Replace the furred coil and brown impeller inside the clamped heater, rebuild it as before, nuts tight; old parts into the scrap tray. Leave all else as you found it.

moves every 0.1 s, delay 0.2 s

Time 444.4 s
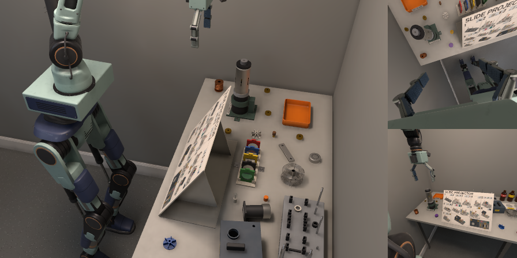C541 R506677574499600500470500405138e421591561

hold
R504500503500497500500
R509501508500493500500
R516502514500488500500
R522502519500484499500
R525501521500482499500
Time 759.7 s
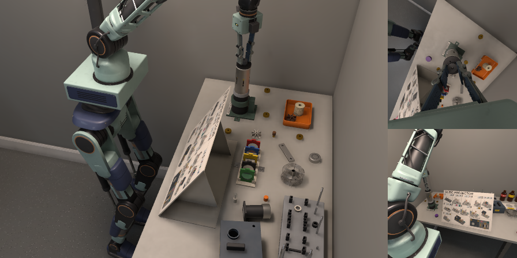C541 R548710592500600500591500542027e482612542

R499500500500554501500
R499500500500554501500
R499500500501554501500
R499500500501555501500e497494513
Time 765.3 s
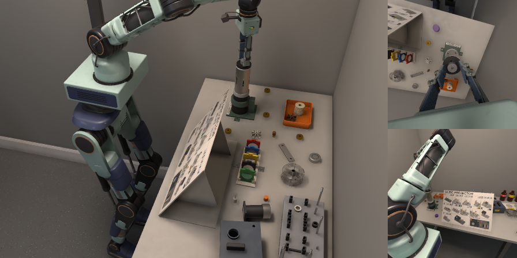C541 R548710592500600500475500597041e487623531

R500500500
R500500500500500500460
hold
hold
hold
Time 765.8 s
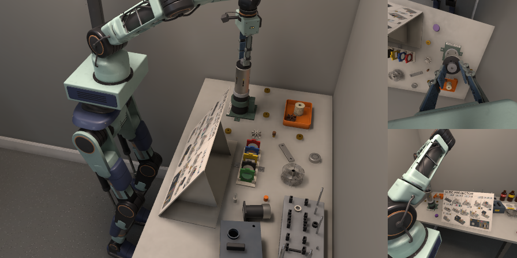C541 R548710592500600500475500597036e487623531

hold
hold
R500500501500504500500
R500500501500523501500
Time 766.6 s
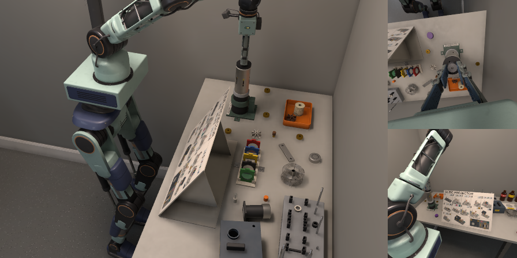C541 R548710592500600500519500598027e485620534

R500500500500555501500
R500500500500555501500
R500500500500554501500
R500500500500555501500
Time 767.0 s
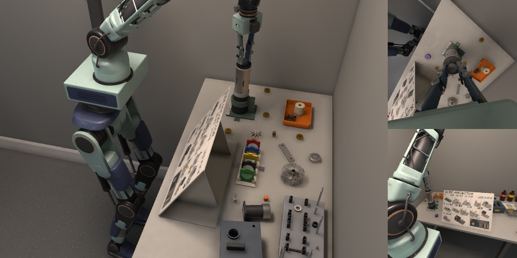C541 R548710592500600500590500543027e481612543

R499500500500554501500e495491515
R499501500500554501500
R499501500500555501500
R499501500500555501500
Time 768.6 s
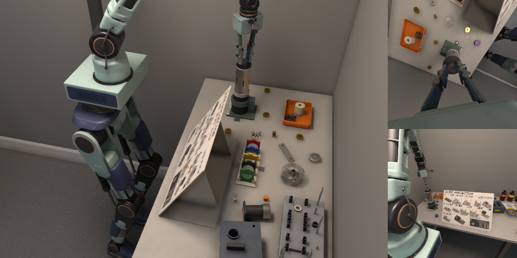C541 R548710592500600500406500465027e474601568

R499501500500555500500
R499501500500555500500
R499501500500551500500
R500501500500532500500
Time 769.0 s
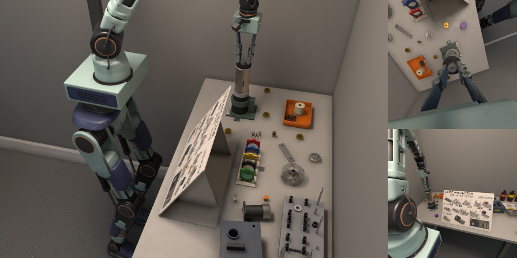C541 R548710592500600500411500546027e473600572

hold
hold
hold
R500500500500500500514
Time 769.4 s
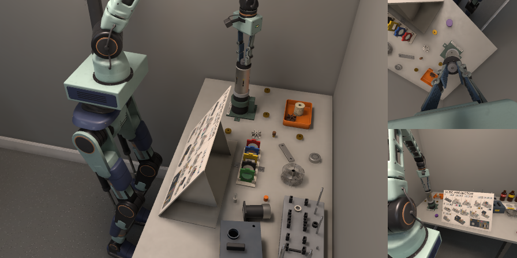C541 R548710592500600500435500576027e472600576

R500500500500496500500
R500500500500477500500
R500499500500456500500
R500499500500446500500e503501486
R500500500500446500500
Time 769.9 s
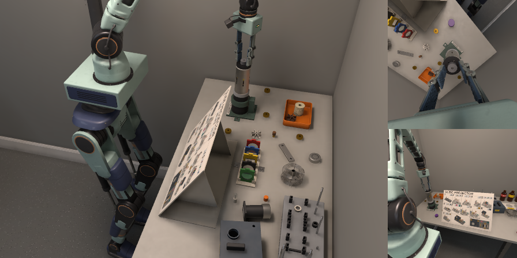C541 R548710592500600500425500566041e472600575

R501500499500446500500
R500500500500446500500
R500500500500445500500
R500501500500446500500
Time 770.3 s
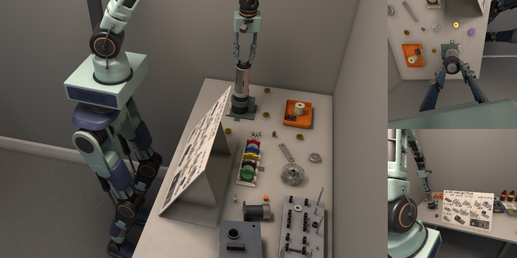C541 R548710592500600500401500490041e474601569

R500500500500446499500
R500500500500446499500e503503485
R500500500500445500500
R501500500500446500500
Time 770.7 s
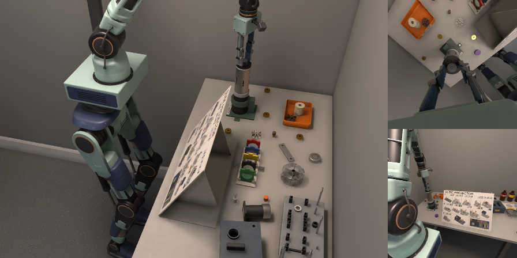C541 R548710592500600500440500420041e474601565

R500500501500445500500
R499500500500446500500
R500500500500446500500
R501500500500446499500e505508483
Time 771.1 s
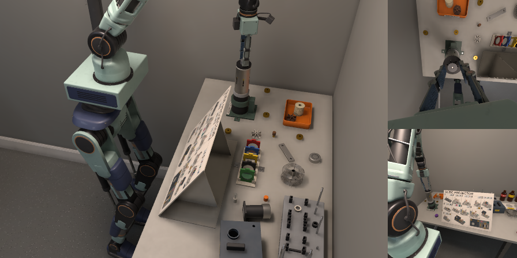C541 R548710592500600500530500405041e477604557

R500500500500445499500
R499501500499445500500
R500500501499446500500
R500500500500445500500
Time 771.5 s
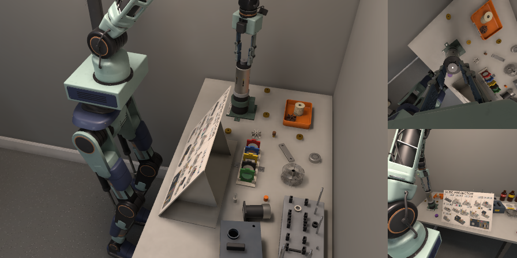C541 R548710592500600500586500449041e478606551

R500500499500445500500e507512480
R500501500500446499500
R500501501500446499500
R499500500500446500500
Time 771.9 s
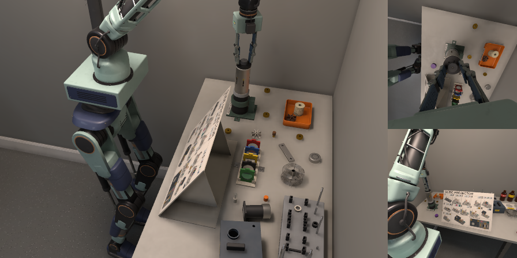C541 R548710592500600500596500529041e481611544

R500500500500446500500
R500500500500446499500e508518483
R500500500500445499500
R500501500500450500500
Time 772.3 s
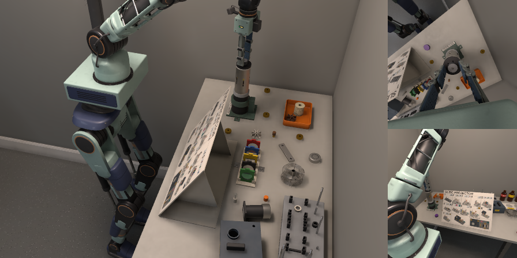C541 R548710592500600500543500590041e484616537

R501501500500469500500
hold
hold
hold
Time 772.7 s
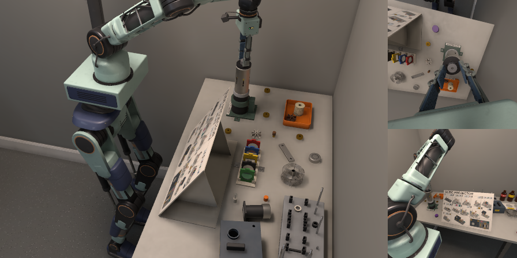C541 R548711592500600500475500597041e487623532

R500500500500500500460
hold
hold
hold
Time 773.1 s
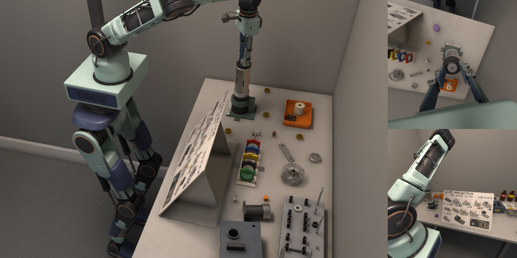C541 R548710592500600500475500597039e487623532

hold
hold
hold
hold
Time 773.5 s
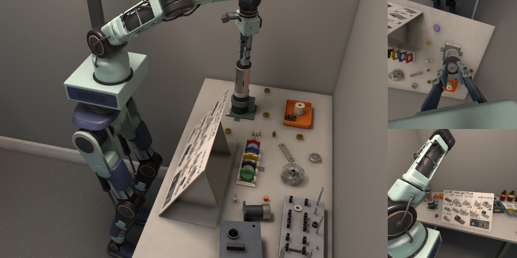C541 R548710592500600500475500597027e487623532

R499500501500513500500
R499500501500537500500
R500500501500553501500e494485513
R500500501500557501500
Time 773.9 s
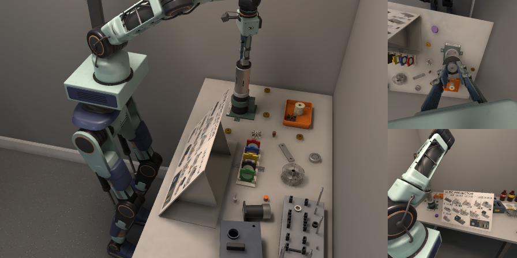C541 R548710592500600500491500600027e486622532

R500500500500558501500
R500500500500558501500
R500500500500558501500e493486516
R499500500500559501500
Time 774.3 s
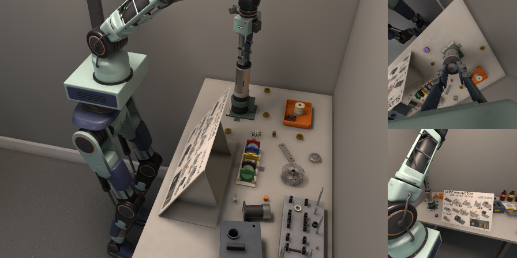C541 R548710592500600500569500572027e483615539

R499500500500558501500
R499500500500558501500
R499500500500558501500e496492516
R499500500500557502500
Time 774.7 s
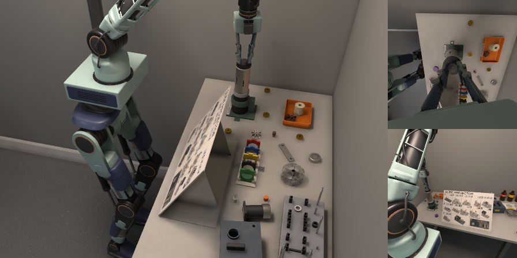C541 R548710592501600500600499491027e480609547

R499500500501557502500
R499500500501559501500
R499500500501558501500
R499501500501558501500
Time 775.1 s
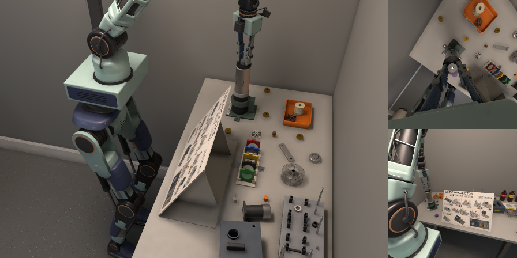C541 R548710592501600500557499418027e477605554

R499501500501558501500
R499501500501557501500e497497510
R499501500501559501500
R499501500501558500500
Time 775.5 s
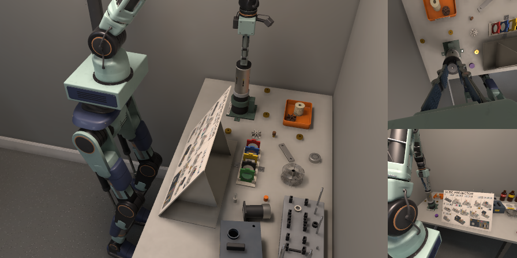C541 R548710592500600499473499404027e475602562

R499501500501558500500
R499501500501557500500
R499501500500559500500
R499501500500558500500e497498510
